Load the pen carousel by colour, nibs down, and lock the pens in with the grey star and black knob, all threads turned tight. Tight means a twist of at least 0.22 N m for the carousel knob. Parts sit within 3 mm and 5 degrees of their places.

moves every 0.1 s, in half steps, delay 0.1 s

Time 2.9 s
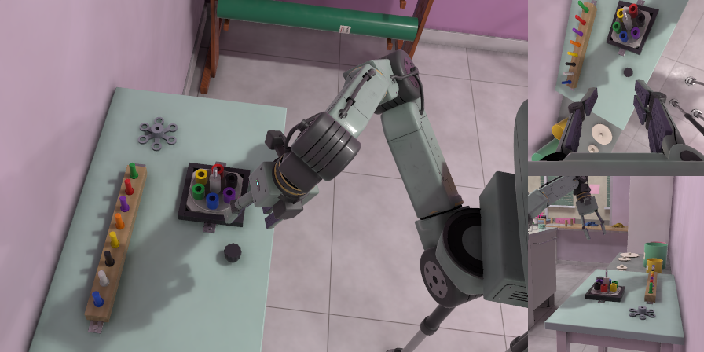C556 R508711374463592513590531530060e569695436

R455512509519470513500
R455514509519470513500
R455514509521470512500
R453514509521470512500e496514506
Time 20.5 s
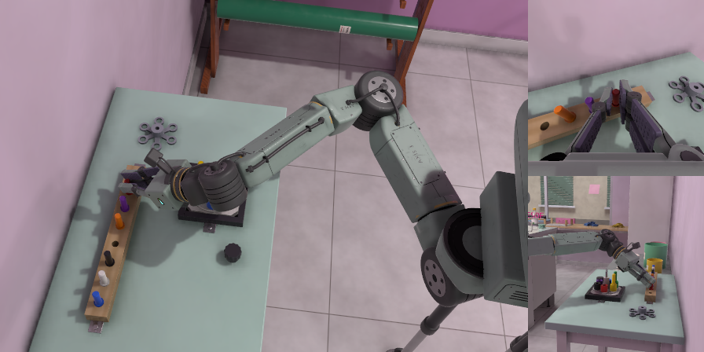C556 R450749411425556535542500591011e568718445

R504422500500502500500
R512408503500504500500
R531414508500506500500e525452494
R555428516500506500500e539478509
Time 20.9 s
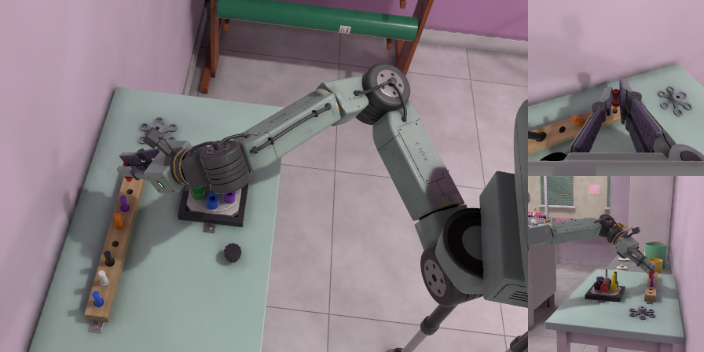C556 R452733412425556536544500590011e569712444

R579456524500506500500e550512524
R592480529500506500500
R598496529500506500500
R602500529500506500500
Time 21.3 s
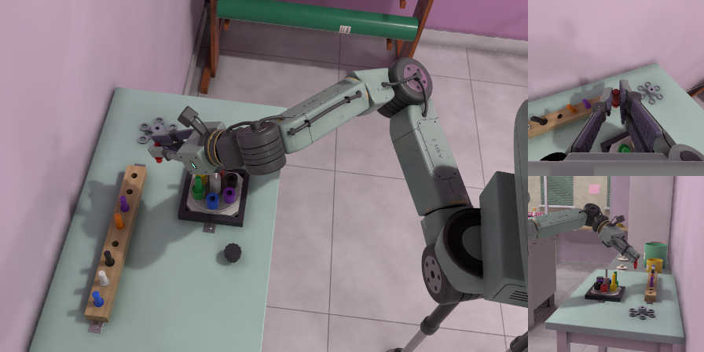C556 R472725417427555540548500588011e584712449

R600504529500506500500
R594510527500506498500
R575528521500506498500e571518511
R549546516500506498500
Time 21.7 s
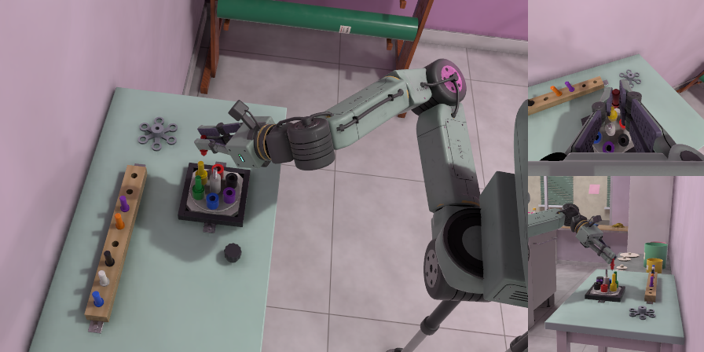C556 R489726422428555542551500586011e599715452

R526556508
R508550503500502500500
R500530500500502500500
hold
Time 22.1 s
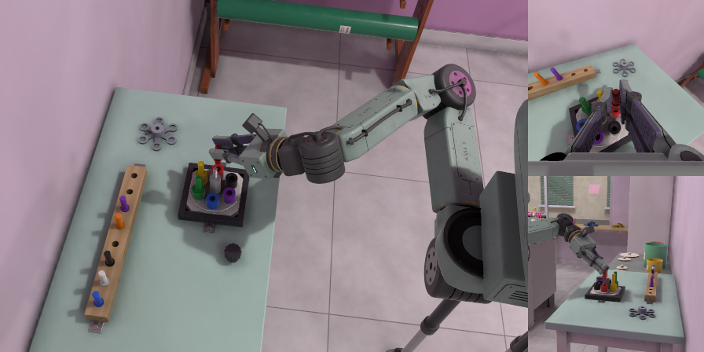C556 R494736424429555544553500585011e605720454

hold
hold
R500508500
R500518500
R500524500
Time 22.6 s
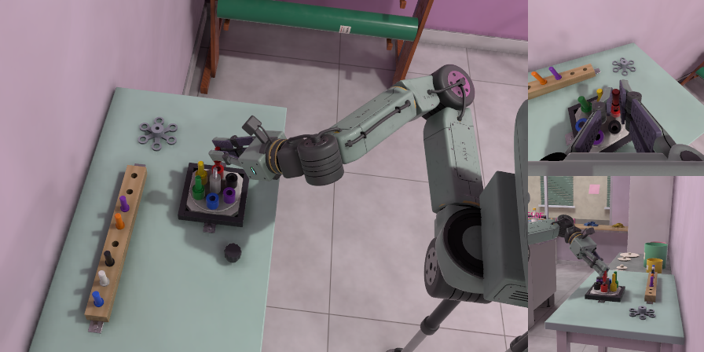C556 R494738424429555544553500585011e605721454

R500524500
R500522500
R502522500
R502514500
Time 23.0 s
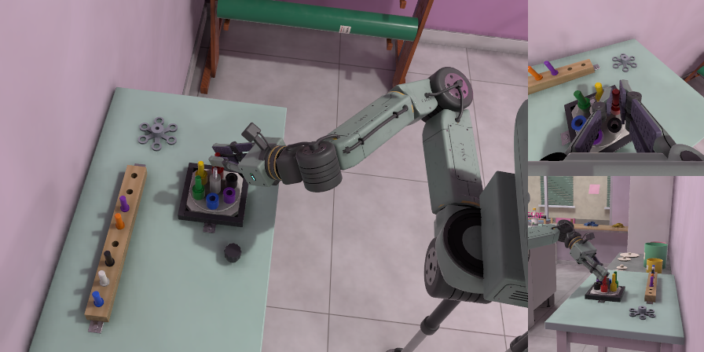C556 R494742423429555544553500585011e605723454

hold
R500500500
hold
R500500500500500500510
R500500500500500500508
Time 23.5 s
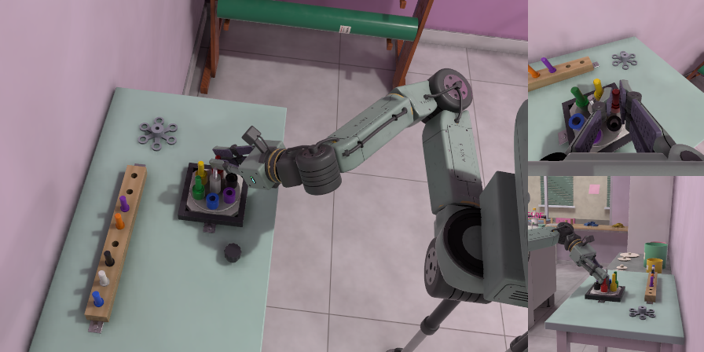C556 R494744424429555544553500585011e605724455

hold
hold
hold
hold
R500472500
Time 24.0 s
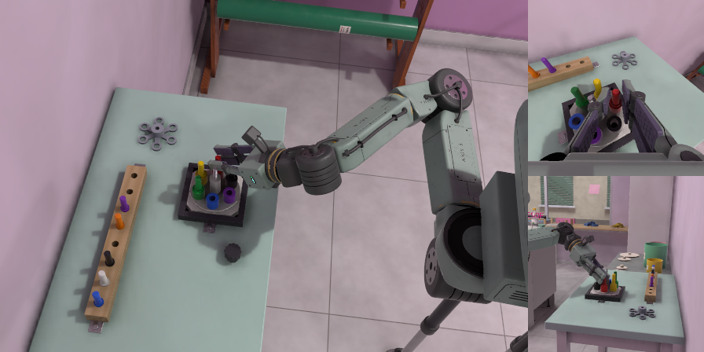C556 R494744424429555544553500585019e605724455

R500444500
R498420496
R493416489e485450487
R480438467500494500500e469454486
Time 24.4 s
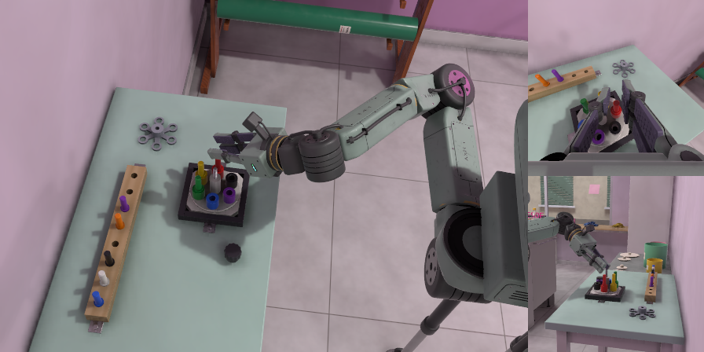C556 R494731423429555544553500585019e604719454

R468474440500490500500
R458504419500486500500
R449520406500484500500
R447526400500484500500
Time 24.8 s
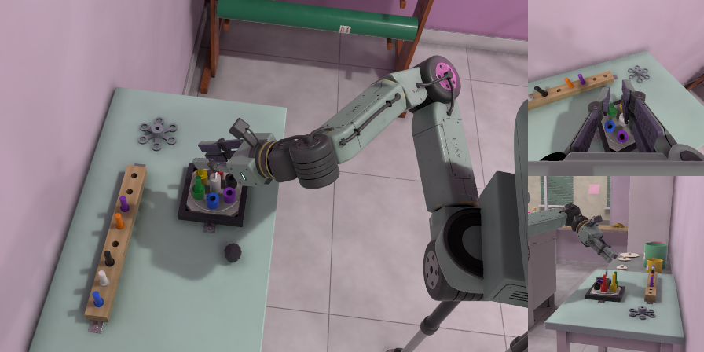C556 R487727409427556539546500589019e594711451

R447526398500484500500e412482472
R447526398500484500500
R447526398500484500500
R449526400498484500500
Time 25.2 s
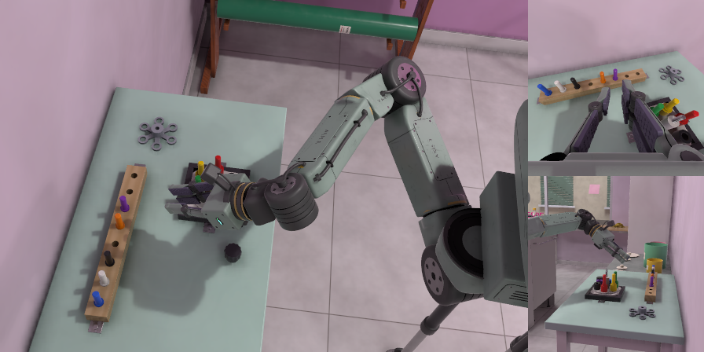C556 R474733386423556529535499594019e570708443

R447526398498482500500
R447526400500482500500
R449526402500484500500e425500449
R447528404498484500500e430504447
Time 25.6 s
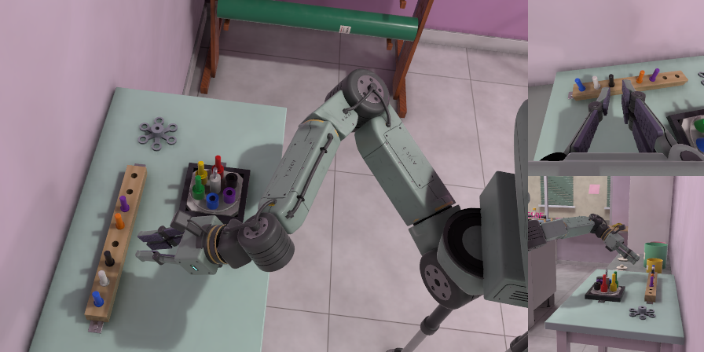C556 R464738367420556521525499597019e557708436

R446528414498484500505
R446530444500486500500
R454528475500488502500
R474518496
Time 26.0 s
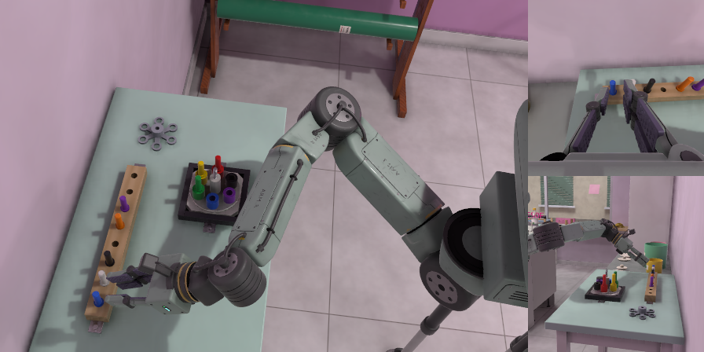C556 R453744352419557513515499599024e543710425

hold
R500498502
hold
hold
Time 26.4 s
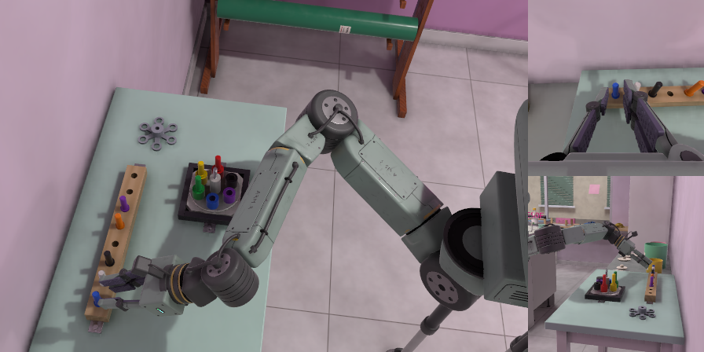C556 R451745351418556511513500599024e542712425

hold
R484512501
R470522504
R470524504
R480516503500500500484
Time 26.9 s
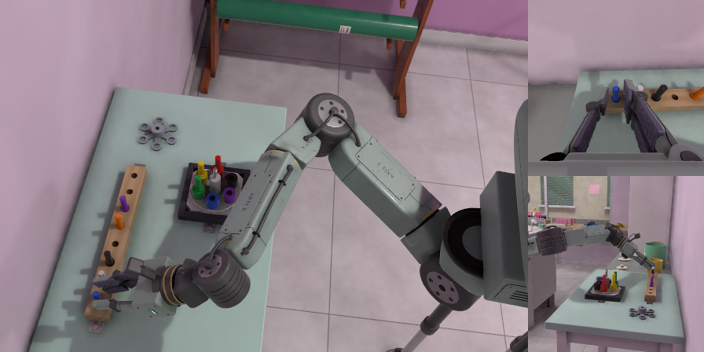C556 R447748352418556511513500599024e541714425

R490506501
R494504502
hold
hold
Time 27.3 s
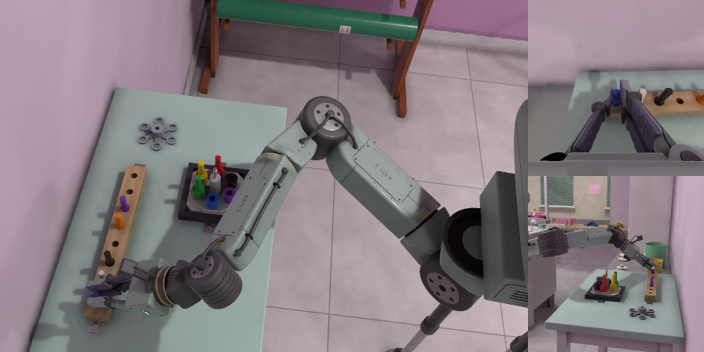C556 R445750352418556511513500599012e540716424

R500478500
R502452502500502500496
R509428509500508500500
R521428522500514500500e508474497
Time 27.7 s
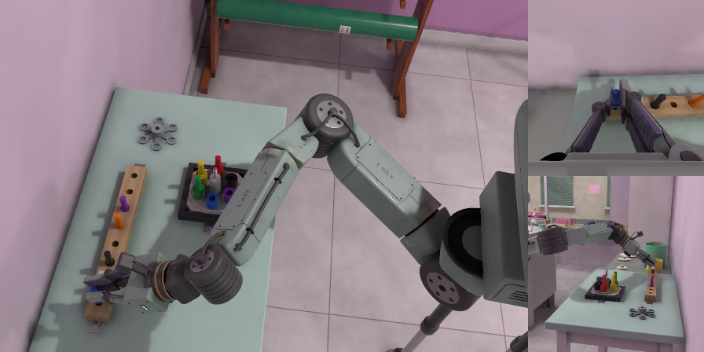C556 R445741353418556513515500599011e541712423

R537446543500518500500e517494515
R554472564500520500500e534500534
R567490577502520500500
R571496579502520500500
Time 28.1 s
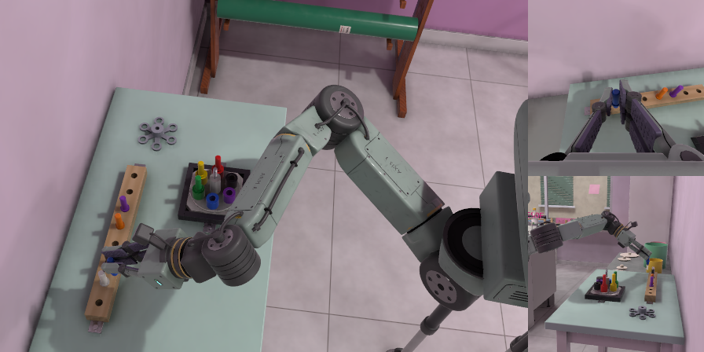C556 R456733365420556523528500596011e548710429

R572500581500520500500
R572502583500520498500
R570502581500518498500
R572502581500520500500
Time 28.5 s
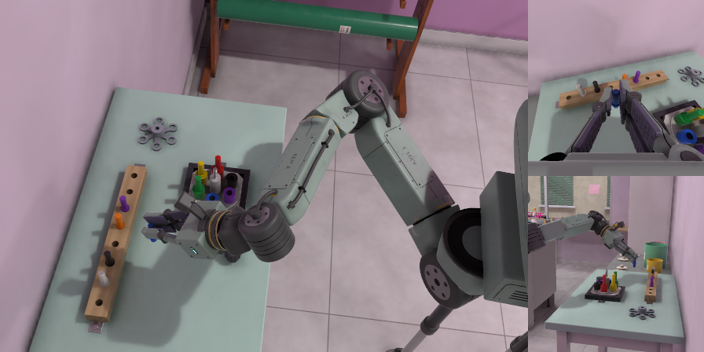C556 R469733380424556533539500592011e557711437

R572502581500520500500e575500539
R571502579500520500500e584486532
R569502577500518500500e588486528
R563504571500516498500
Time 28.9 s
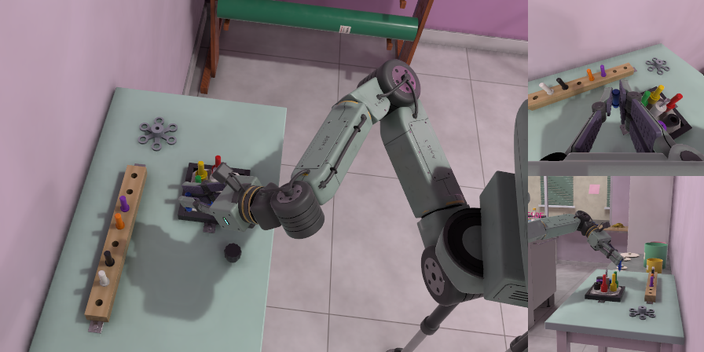C556 R484733396428555542551501586011e573710445

R543512549500514498500
R524522528500512500500
R509518511
hold
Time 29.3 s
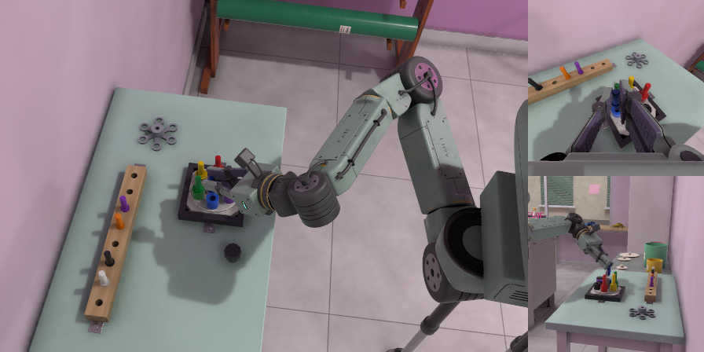C556 R492736405433556549559501581011e585711449

R500500500500500498500
hold
hold
R500510500
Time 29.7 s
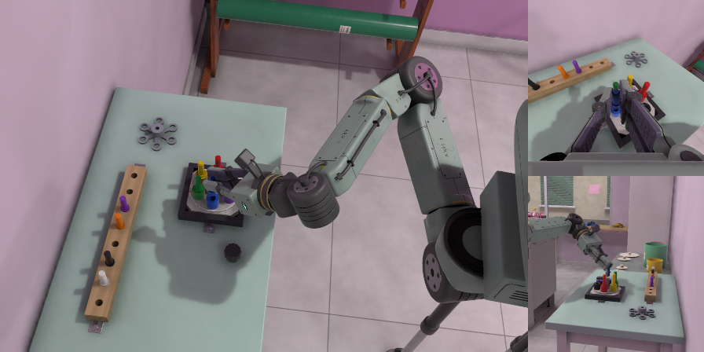C556 R492736406433556549559500581011e585711449

R500518500502500502500
R500524500
R500524500
R500524500
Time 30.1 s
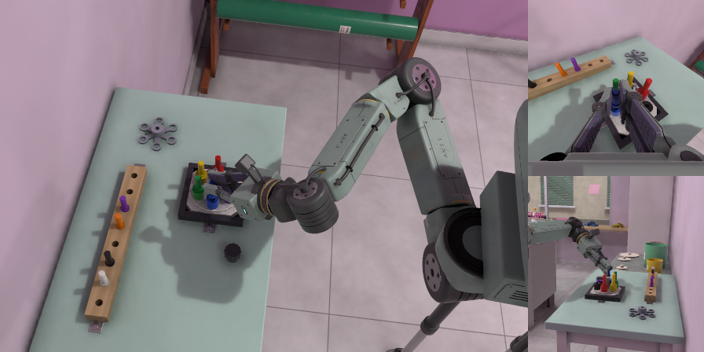C556 R492741406433555549559500581011e585713450

R500522500
R500514500
hold
hold
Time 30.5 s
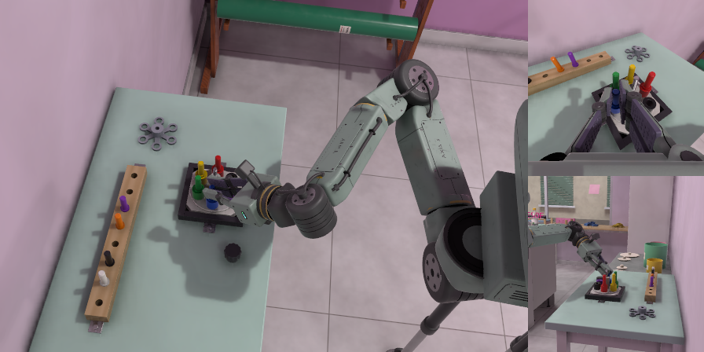C556 R492744406433555549559500581011e584714450

R500502500500500500510
R500502500500500500508
hold
hold
hold
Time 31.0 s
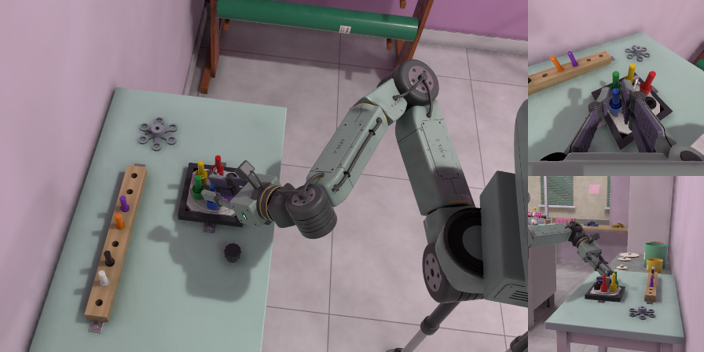C556 R492744406433555549559500581019e584714450

hold
R500476500
R500452500
R498432498
R492428493
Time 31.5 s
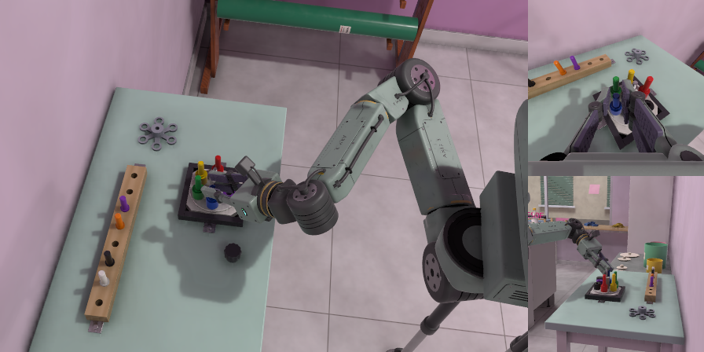C556 R492739406432555549559500581019e585713450

R477450478500492500500
R463482463500484500500e473490488
R446510446500478498500e457500487
R436524435500476500500e445508484
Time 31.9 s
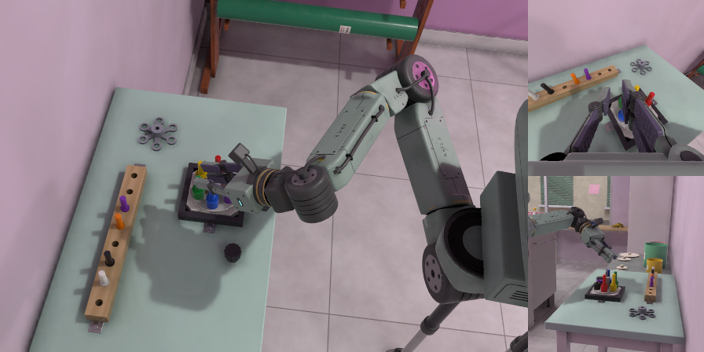C556 R488729401430555545554500584019e581708447

R429532429500472500500
R429532429498472500500
R431532431498472500500
R431532431500472500505
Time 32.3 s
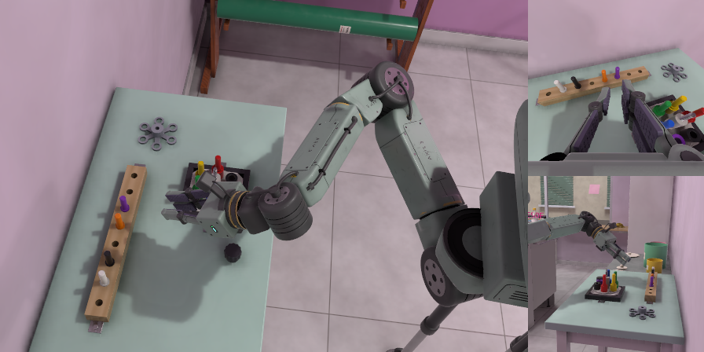C556 R472735385423556529536500593019e565712442

R428536435500472500500
R430536443498472500500
R442534466498478500500
R459528487500484500500
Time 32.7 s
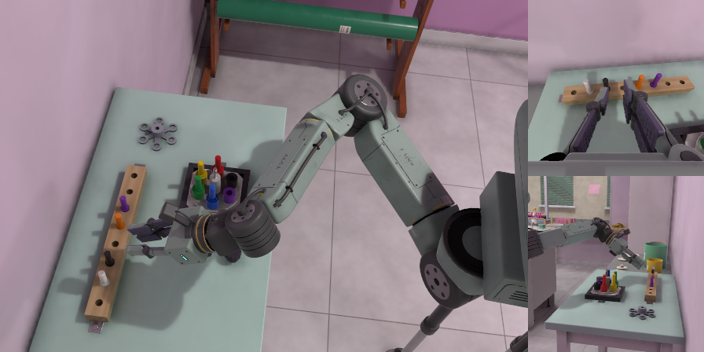C556 R457743372419557514517500599024e556718438

R478516496
hold
R500500500
hold
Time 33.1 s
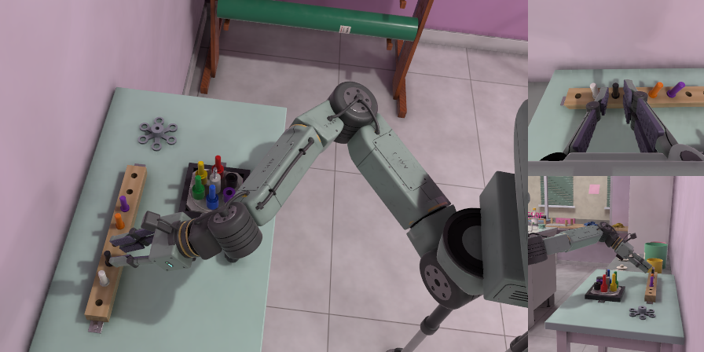C556 R453746371418557510512500599024e555720438

hold
hold
R486512501e496500498
R472520502
R470520502
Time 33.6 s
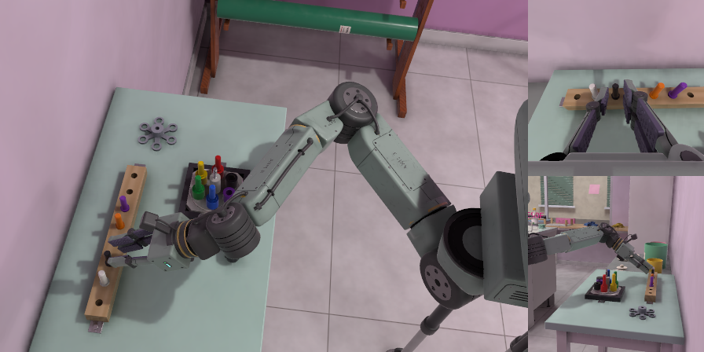C556 R451747372418557510512500599024e555720438

R480514503500498500484
R490508501
R494504502
hold
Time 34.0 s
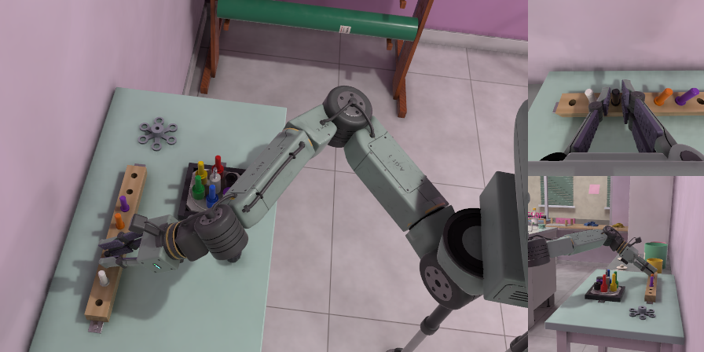C556 R447750372418557509511500599012e552722437

hold
hold
R500502500500502500496
hold
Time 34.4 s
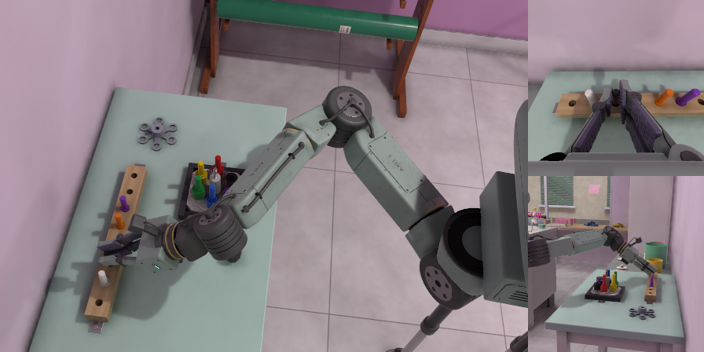C556 R447750372418557510511500599011e552722437

R500502500500500500500
hold
hold
R500474500
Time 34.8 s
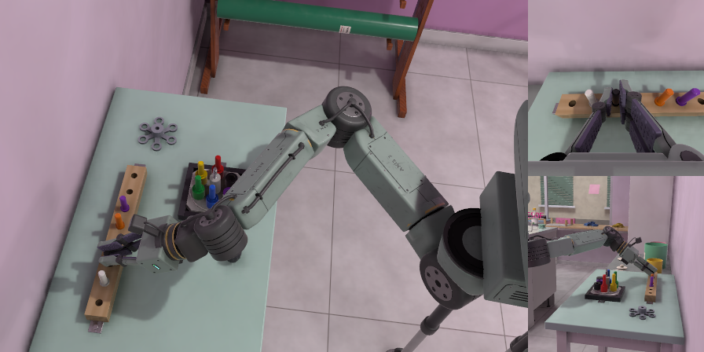C556 R447750372418557510511500599011e552722437

R500444502
R502412502500502500500
R508398507500504500500
R526404522500506500500
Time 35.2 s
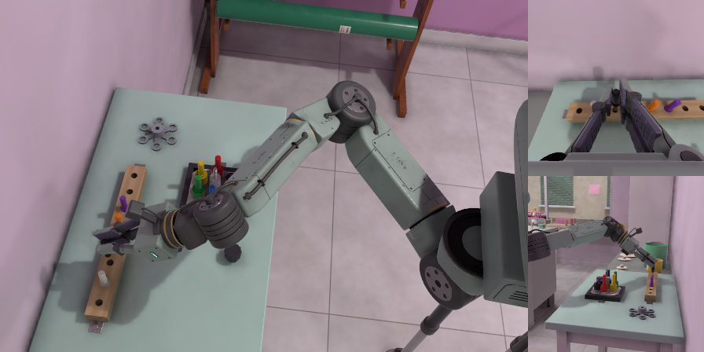C556 R447734373419557511513500599011e553715435

R547420539500506502500e549460518
R568448557500506502500
R579478568500506500500
R585496574500506498500
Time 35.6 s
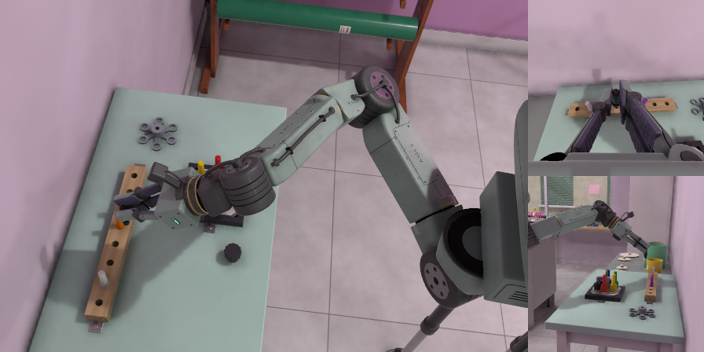C556 R458722382418556514517500599011e562709439

R587500576
R587502574500504500500e601524541
R587504576500506500500
R589502577500506498500
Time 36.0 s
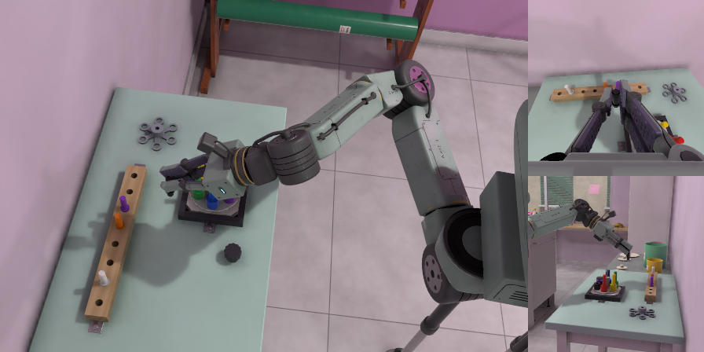C556 R479722400419556517520500598011e588715451

R587502574500506498500
R583506572
R577512568500504500500e602546507
R560536552500506500500
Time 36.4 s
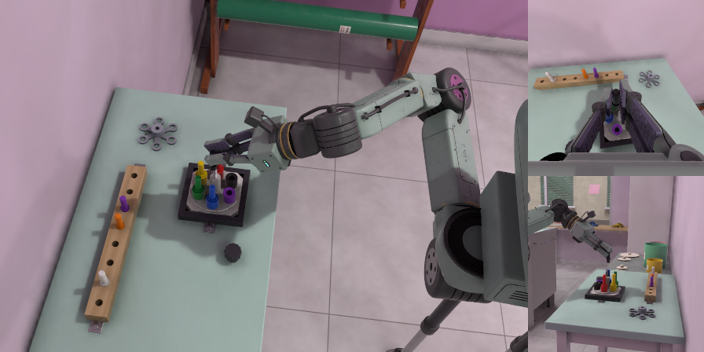C556 R495722413420556519523500597011e604722454

R538560533500506498500
R513568513500504498500
R504558504
R502534500500502500500
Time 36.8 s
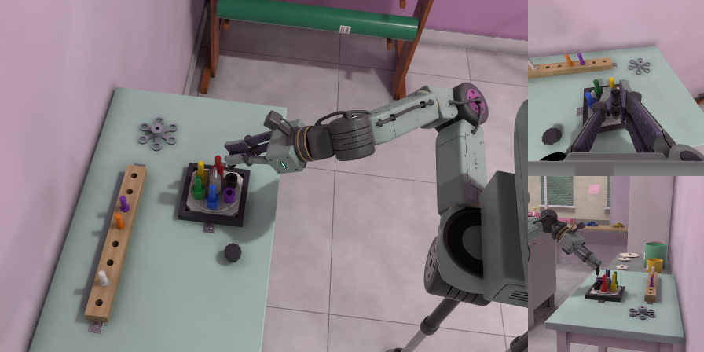C556 R502734419420556522526499597011e617733455

R500512500
hold
hold
R500508500
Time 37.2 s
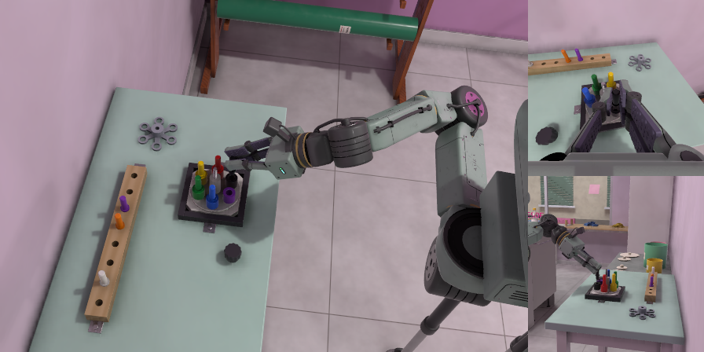C556 R502737419421556523527499596011e618735455

R500518500
R500524500
R500524500
R500522500
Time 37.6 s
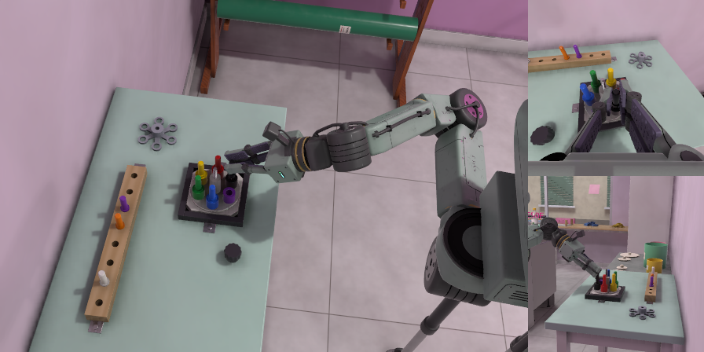C556 R502741419420556523527499596011e619738455

R500522500
R500514500
hold
hold
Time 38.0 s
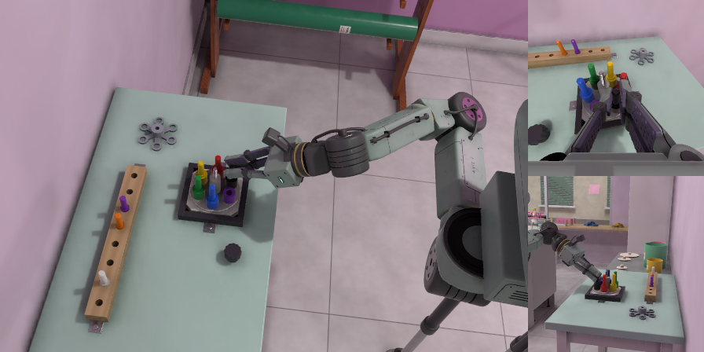C556 R502744419420556523527499596011e619740455

R500500500500500500510
R500500500500500500508
hold
hold
hold
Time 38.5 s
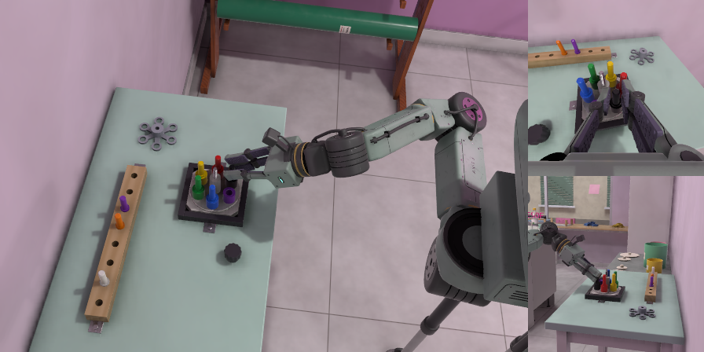C556 R502744419420556523527499596019e619740455

hold
R500474502
R498446500
R492426495e482442501
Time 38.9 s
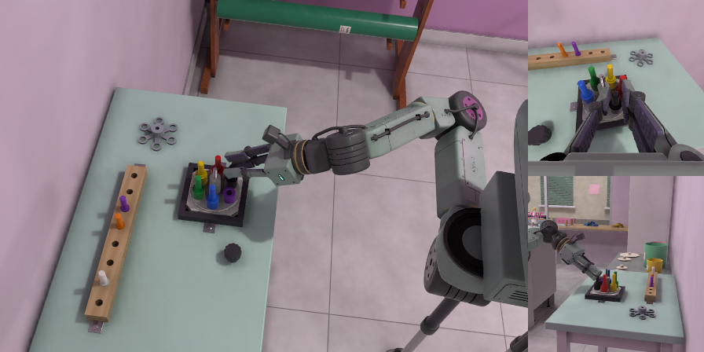C556 R501738419420556523527500596019e618737455

R483428491
R457458481500498500500
R430492469500494500500
R409516459500492500500
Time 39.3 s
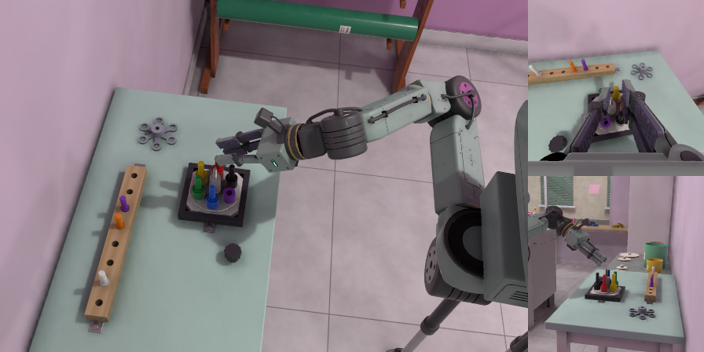C556 R493729415420557521525500597019e607727455

R401526455500494502500
R399530453500494502500
R399532455500494502505e403496483
R401540459500492500500
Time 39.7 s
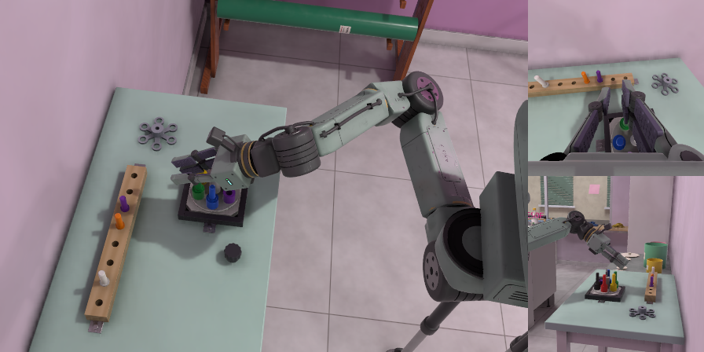C556 R475734407420557518521500598019e591726454

R406548467500492500500
R429550481500494502500
R452544493500496502500
R478526500
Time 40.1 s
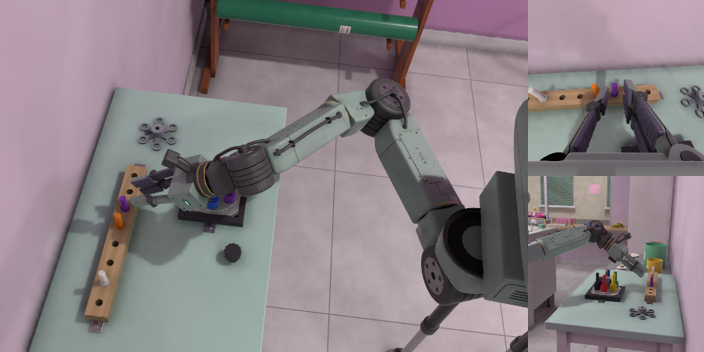C556 R457743401419557514517500599024e574728450

hold
R500502500
hold
R498504500
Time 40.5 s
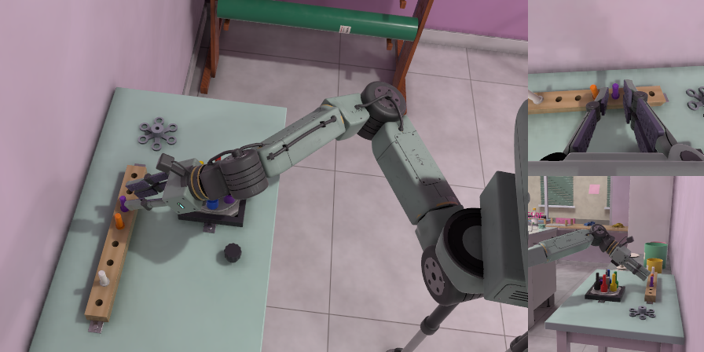C556 R455745401418556513516500599024e573731450

R486512501
R474522504
R474522504
R480514503500500500484
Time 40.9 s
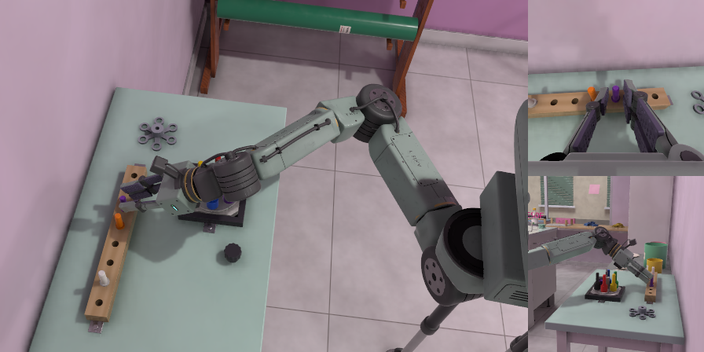C556 R452749402419557513516500599024e571732449

R488506501
R494504500
hold
hold
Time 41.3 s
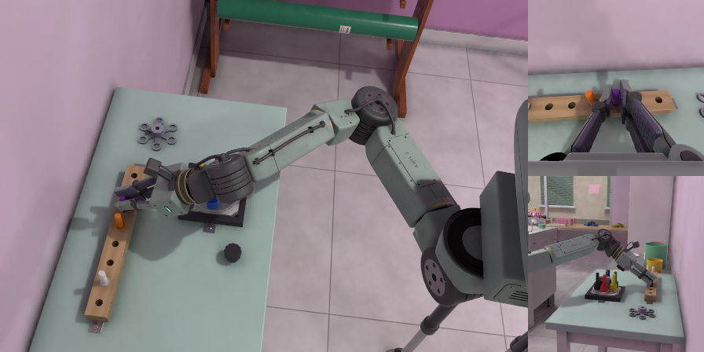C556 R449750402419556514516500599012e569733448

hold
R500500502500500500496
hold
hold
